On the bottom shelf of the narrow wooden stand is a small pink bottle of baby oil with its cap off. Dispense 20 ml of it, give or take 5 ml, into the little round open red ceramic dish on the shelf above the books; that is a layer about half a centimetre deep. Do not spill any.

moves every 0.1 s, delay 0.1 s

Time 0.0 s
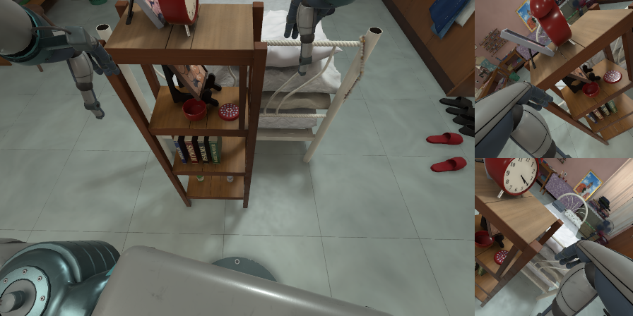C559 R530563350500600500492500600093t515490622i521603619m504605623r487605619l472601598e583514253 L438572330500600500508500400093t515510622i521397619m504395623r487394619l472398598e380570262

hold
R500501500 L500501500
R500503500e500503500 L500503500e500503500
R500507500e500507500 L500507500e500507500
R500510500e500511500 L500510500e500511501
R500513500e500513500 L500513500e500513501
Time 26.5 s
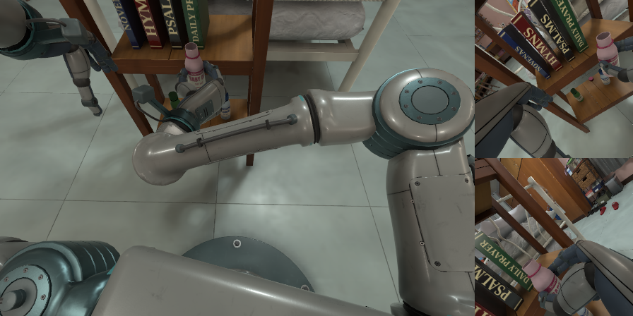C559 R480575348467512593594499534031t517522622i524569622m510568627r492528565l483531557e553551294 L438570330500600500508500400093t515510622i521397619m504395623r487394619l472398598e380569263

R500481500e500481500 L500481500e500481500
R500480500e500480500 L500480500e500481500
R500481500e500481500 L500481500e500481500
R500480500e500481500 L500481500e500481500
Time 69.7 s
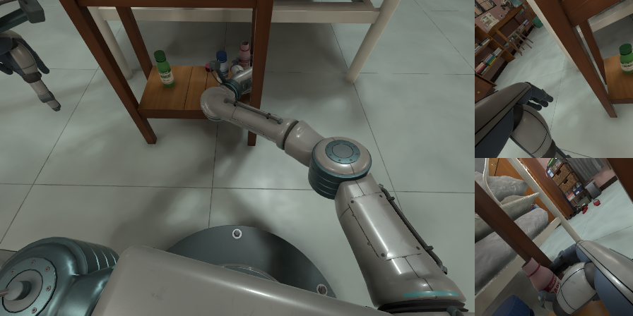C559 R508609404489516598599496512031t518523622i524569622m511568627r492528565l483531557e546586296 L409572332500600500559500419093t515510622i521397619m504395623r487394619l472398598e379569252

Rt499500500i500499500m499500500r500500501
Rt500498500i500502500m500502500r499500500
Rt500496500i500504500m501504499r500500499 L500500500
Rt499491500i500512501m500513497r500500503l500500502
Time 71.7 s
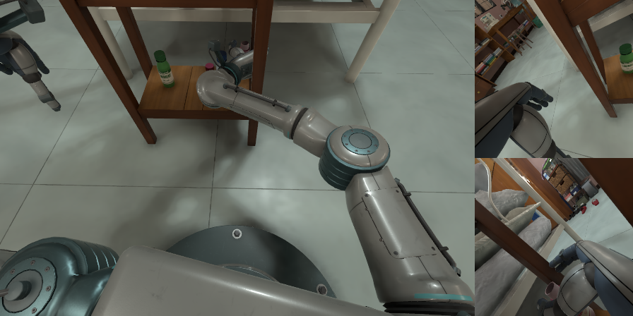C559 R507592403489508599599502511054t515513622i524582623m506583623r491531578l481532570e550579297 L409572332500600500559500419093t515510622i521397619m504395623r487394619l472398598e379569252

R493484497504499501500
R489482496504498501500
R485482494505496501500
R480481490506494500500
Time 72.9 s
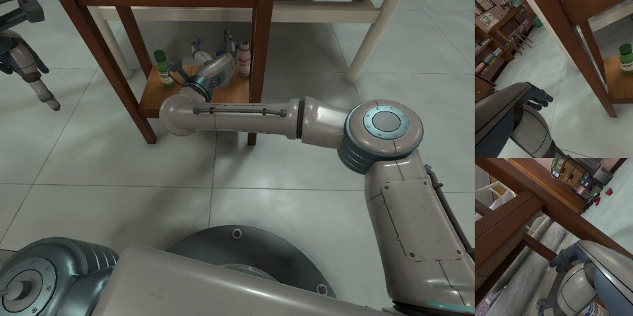C559 R486575371474491596596502526054t515513622i524582623m506583623r491531578l481532570e553564297 L409572332500600500559500419093t515510622i521397619m504395623r487394619l472398598e379569252

R499500452499502501500
R500501459499502501500
R500501467499502500500
R500500479
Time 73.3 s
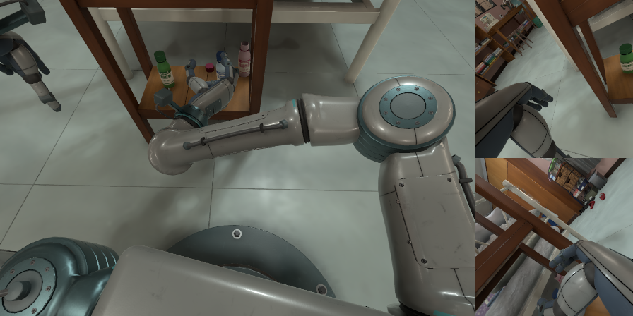C559 R485575352476492597597503525054t515513622i524582623m506583623r491531578l481532570e550552294 L409572332500600500559500419093t515510622i521397619m504395623r487394619l472398598e379569251

R500500491
hold
hold
hold
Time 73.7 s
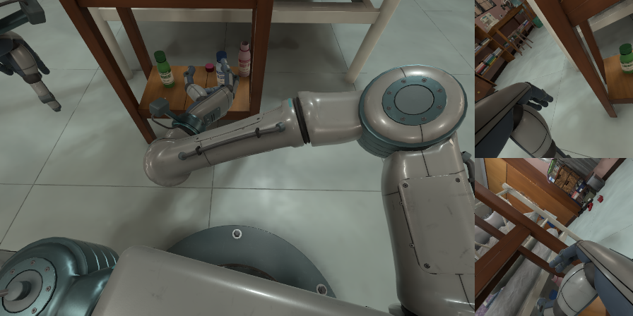C559 R486575350476492597597503524054t515513622i524582623m506583623r491531578l481532570e549550293 L409572332500600500559500419093t515510622i521397619m504395623r487394619l472398598e379569251

hold
hold
hold
hold
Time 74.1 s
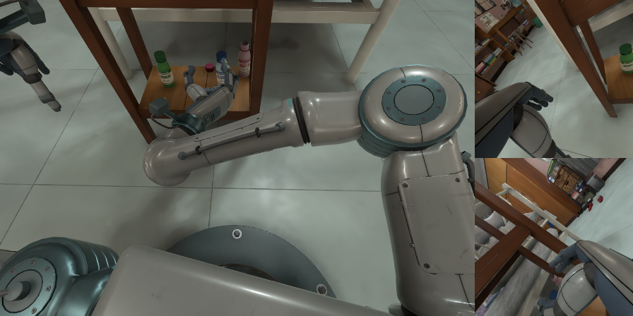C559 R486575350476492597597503524054t515513622i524582623m506583623r491531578l481532570e549550293 L409572332500600500559500419093t515510622i521397619m504395623r487394619l472398598e379569251

hold
hold
hold
hold
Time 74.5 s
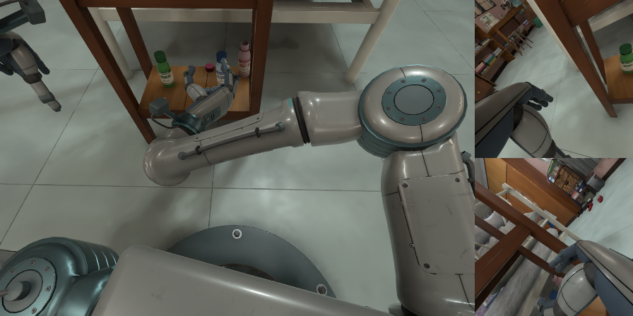C559 R485575350476492597597503524054t515513622i524582623m506583623r491531578l481532570e549550293 L409572332500600500559500419093t515510622i521397619m504395623r487394619l472398598e379569251

hold
hold
hold
hold
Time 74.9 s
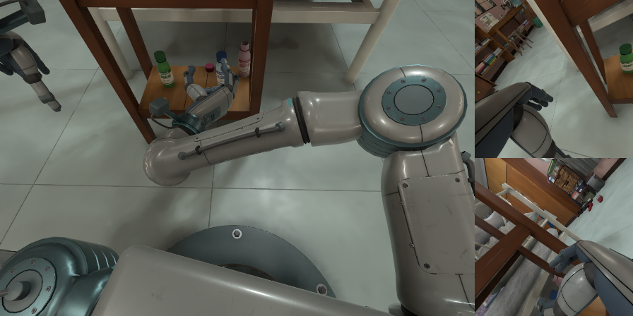C559 R485575350476492597597503524054t515513622i524582623m506583623r491531578l481532570e549550293 L409572332500600500559500419093t515510622i521397619m504395623r487394619l472398598e379569251

done
